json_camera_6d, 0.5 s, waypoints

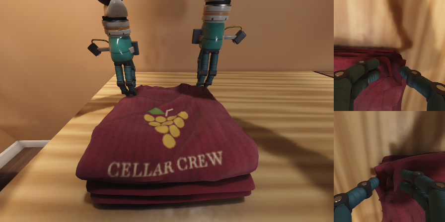R 113 -106 365, 0 74 67, -4 67 -74, 34, tips 0 -26 145, 12 26 147, -12 25 147. L -118 -80 375, 0 74 68, -4 -67 74, 33, tips 0 26 145, 12 -25 147, -12 -24 147. Base. Head 0 38. Camera 249, 0 -79 -62
{"right": {"position": [0.113, -0.106, 0.365], "rotation": [0.999, 0.025, -0.034, -0.042, 0.668, -0.743], "gripper": 0.034, "thumb": [0.000, -0.026, 0.145], "index": [0.012, 0.026, 0.147], "middle": [-0.012, 0.025, 0.147]}, "left": {"position": [-0.118, -0.080, 0.375], "rotation": [-0.999, 0.032, -0.030, -0.044, -0.675, 0.737], "gripper": 0.033, "thumb": [0.000, 0.026, 0.145], "index": [0.012, -0.025, 0.147], "middle": [-0.012, -0.024, 0.147]}, "base": [0.000, 0.000, 0.000], "head": [0.001, 0.664]}

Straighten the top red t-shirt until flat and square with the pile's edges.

{"right": {"position": [0.113, -0.106, 0.365], "rotation": [0.999, 0.025, -0.034, -0.042, 0.668, -0.743], "gripper": 0.034, "thumb": [0.000, -0.026, 0.145], "index": [0.012, 0.025, 0.147], "middle": [-0.012, 0.025, 0.147]}, "left": {"position": [-0.118, -0.076, 0.369], "rotation": [-0.999, 0.032, -0.029, -0.043, -0.694, 0.718], "gripper": 0.016, "thumb": [0.000, 0.019, 0.145], "index": [0.012, -0.015, 0.147], "middle": [-0.012, -0.014, 0.147]}, "base": [0.000, 0.000, 0.000], "head": [0.001, 0.664]}
